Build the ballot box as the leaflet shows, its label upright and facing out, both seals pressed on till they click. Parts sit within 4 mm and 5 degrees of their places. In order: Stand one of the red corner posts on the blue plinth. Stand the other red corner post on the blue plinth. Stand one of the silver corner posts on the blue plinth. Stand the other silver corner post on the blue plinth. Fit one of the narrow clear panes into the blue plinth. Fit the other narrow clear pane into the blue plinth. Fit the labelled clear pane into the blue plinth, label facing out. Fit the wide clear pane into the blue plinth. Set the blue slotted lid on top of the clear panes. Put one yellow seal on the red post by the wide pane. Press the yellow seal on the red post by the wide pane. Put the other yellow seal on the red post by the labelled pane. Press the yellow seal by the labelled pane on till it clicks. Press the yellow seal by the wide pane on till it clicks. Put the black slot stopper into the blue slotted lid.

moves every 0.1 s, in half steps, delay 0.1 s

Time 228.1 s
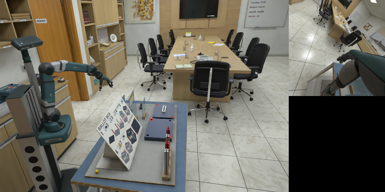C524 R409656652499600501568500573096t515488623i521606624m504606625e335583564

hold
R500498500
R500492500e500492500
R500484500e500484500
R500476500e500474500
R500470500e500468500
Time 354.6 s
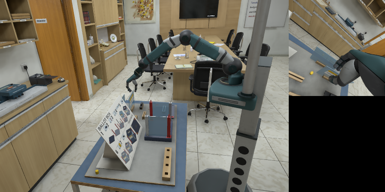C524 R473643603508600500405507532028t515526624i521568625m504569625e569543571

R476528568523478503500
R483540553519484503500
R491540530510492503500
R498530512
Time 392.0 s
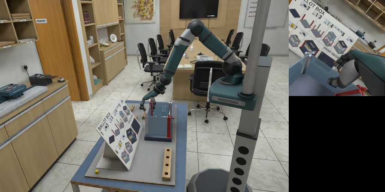C524 R504653541498599487402500519040t515519624i521574625m505574625e577526545

R511426521504500500500
R523450551509498501500
R536480578515498500500
R545496594517498499500
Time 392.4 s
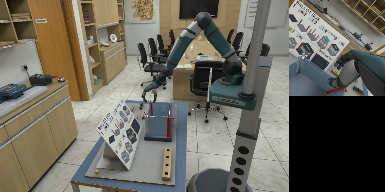C524 R508641548497600492402499518040t515519624i521574625m505574625e587518547

R547500598519498499500
R547500598518498497500
R549502597518500497500
R549502599518500497500
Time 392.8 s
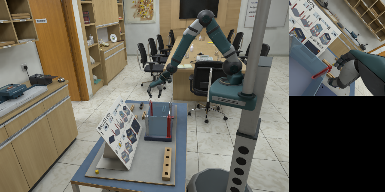C524 R518641569498600505401498517040t515519624i521574625m505574625e593515554

R552504600519500494500
R551510598519500494500
R551524593519500494500
R546546585517500493500
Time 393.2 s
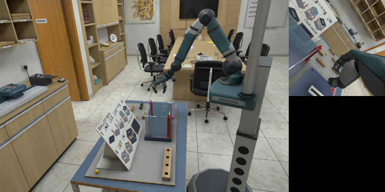C524 R528643589501598518401498516040t515519624i521574625m505574625e596514561

R540568572515500494500
R526588548509500496500
R514600524
R506600508502500499500
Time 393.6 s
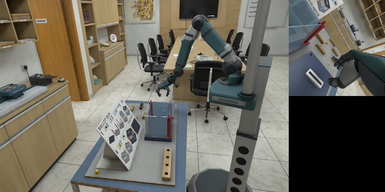C524 R535659601505596526401500516040t515519624i521574625m505574625e589522571

R503592503
R503570501
R502546499
R502522499
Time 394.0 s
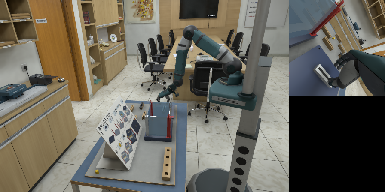C524 R536676602505596527401501516040t515519624i521574625m505574625e578537578

hold
hold
hold
hold
R499516503
